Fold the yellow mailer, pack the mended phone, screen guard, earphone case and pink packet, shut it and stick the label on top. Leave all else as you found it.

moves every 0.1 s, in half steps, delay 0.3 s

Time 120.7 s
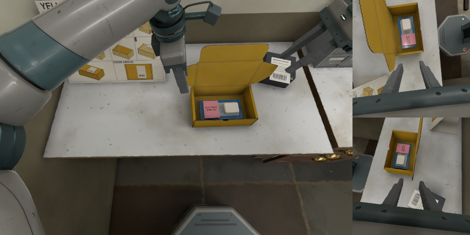C568 R585613340453588494497505600047e656561268 L502606321519598496502496400049e434547259

L510506545
hold
hold
hold
hold
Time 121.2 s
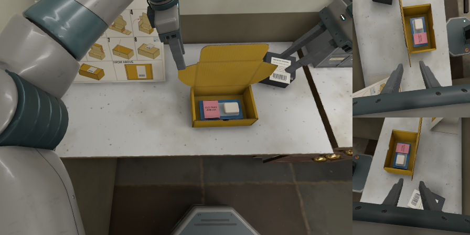C568 R585613340453588494497505600047e656561269 L502604339521598494502493400049e447547267

hold
hold
R490518497504500500500 L504520494504498500500
R480538498506500500500 L509542491506498500500
R470554496 L513560491
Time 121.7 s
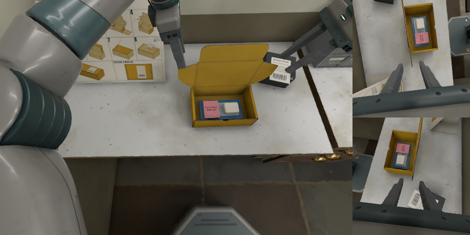C568 R585613340453588494497505600047e656561268 L502605340521598495502495400049e448547267

R466560497502502500487 L515568493504500500485
R465564495 L516570495
R467560495 L514568495
R475544494 L512548495
L508526495
